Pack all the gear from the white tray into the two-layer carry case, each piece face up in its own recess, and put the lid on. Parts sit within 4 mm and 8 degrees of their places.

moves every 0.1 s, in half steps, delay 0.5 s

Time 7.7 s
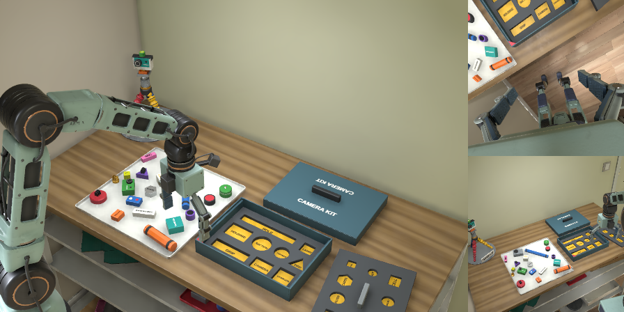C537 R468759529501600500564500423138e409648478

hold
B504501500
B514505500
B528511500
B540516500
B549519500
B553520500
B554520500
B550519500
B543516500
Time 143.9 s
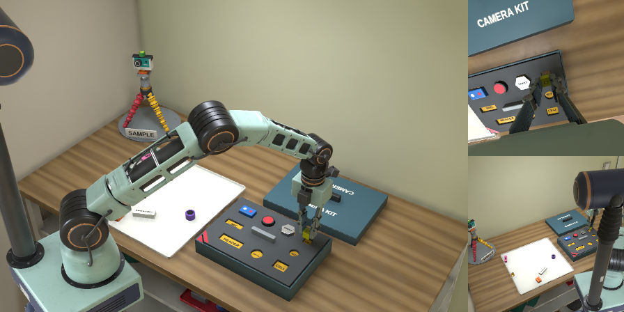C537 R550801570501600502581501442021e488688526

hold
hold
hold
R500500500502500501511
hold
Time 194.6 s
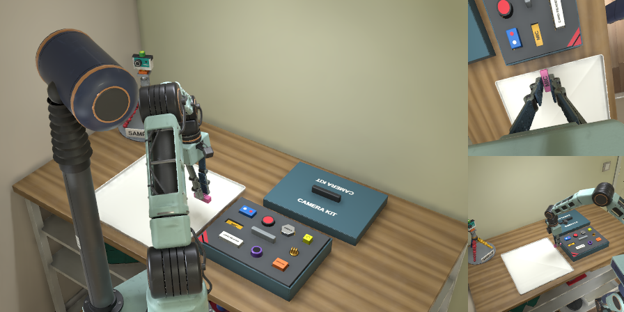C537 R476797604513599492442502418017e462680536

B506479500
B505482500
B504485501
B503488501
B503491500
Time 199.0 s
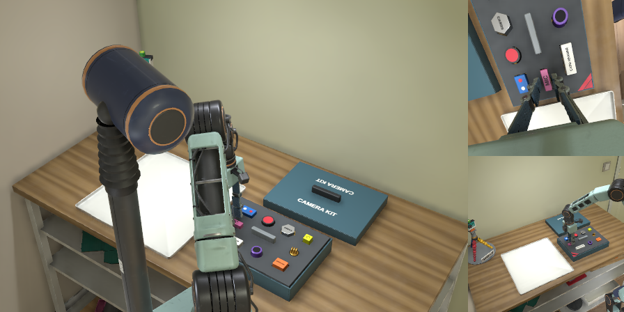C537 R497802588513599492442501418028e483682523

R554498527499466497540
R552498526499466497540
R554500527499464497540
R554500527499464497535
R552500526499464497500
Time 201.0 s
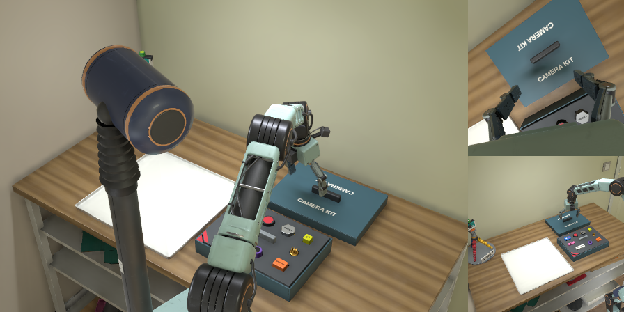C537 R555796617518597517567501425125e521696527

R514530507
R502518501
hold
hold
hold
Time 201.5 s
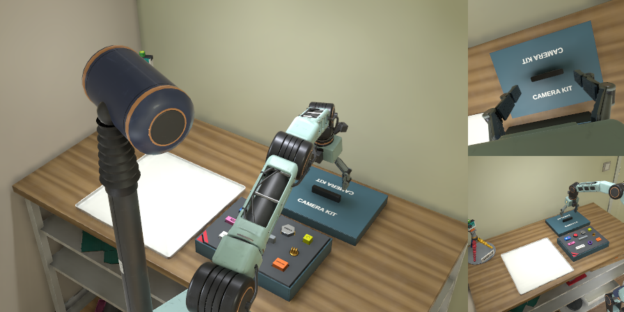C537 R569800624514597521582501443125e531711529

hold
R501520506
R500538510503500499500
R500546507
R499538502
R500528500
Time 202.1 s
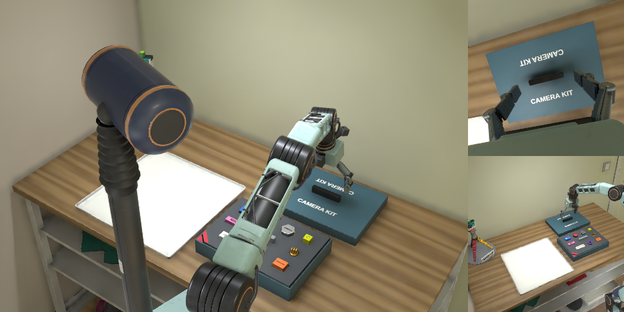C537 R570802624514597522582501443125e531712530

R500520500
hold
hold
R500500500500498500463
R500500500
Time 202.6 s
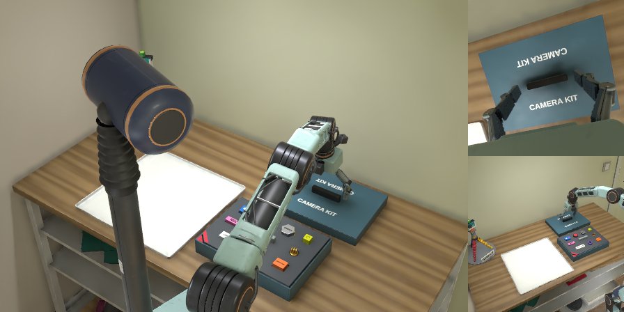C537 R570811626514596523582501443125e531718531

hold
hold
hold
hold
hold
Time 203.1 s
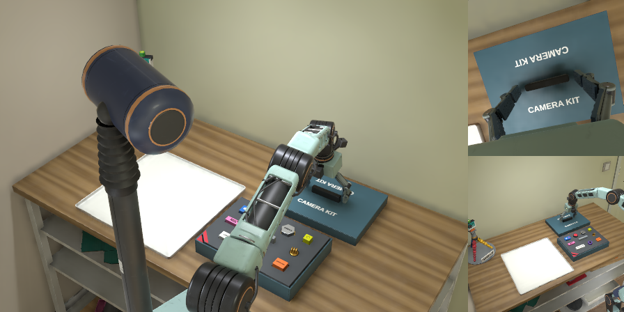C537 R570813626514596523583501444119e531719531

hold
R500476500
R500448500
R502410501
R496394495
R477404477500502500500
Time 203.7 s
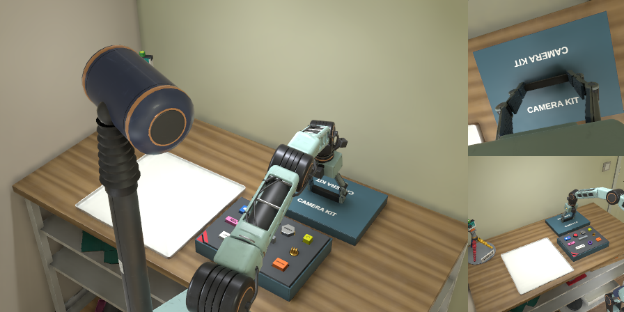C537 R570813626514596523583501444099e531719531

R455426452
R439452434
R432470426e475400449
R427484426
R426490425
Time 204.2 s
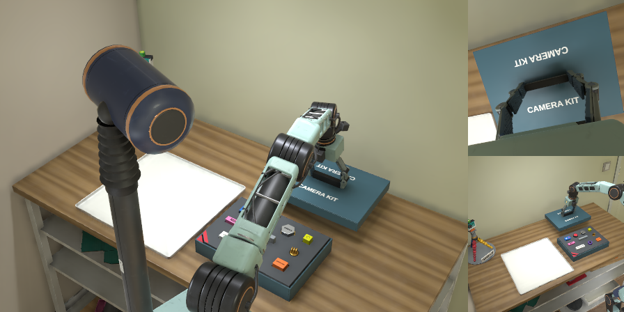C537 R568793624514596523582501443099e529704527

R426492425497502501500
R426494425
R427494426
R426496425
R427496426
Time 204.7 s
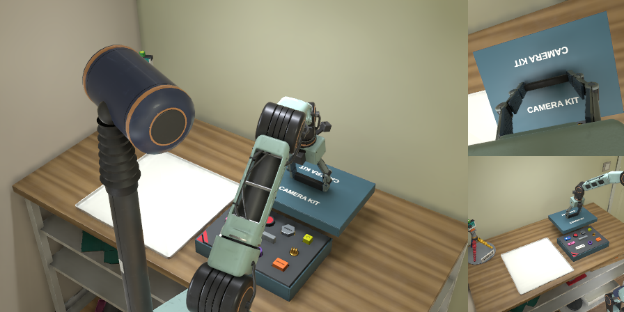C537 R549787604515596524582501443099e521677514

R429500427497502501500
R437510437
R450522449
R472528471
R491526489
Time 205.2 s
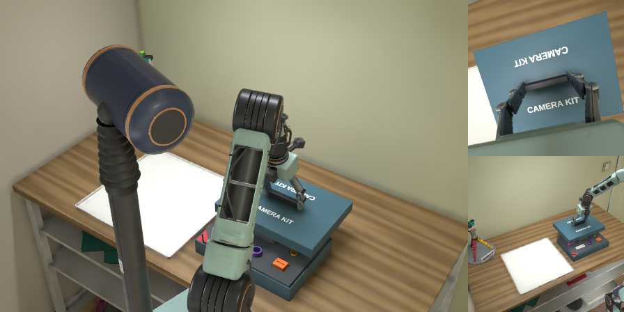C537 R528787584515596523582501443099e508663502

R498514499
hold
hold
hold
hold
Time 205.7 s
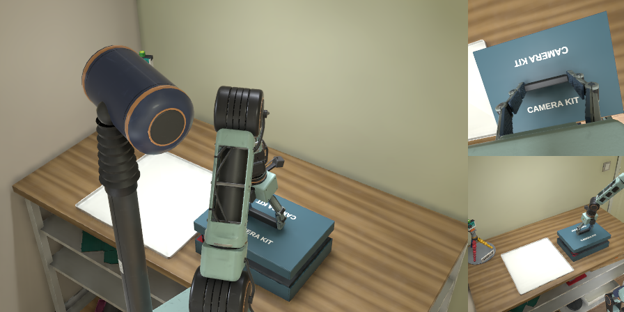C537 R518794573515596522581501442099e502660500

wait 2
R503512499501498503500
R504524501
R504520501501500503500
R500508500501500503500
R497498498
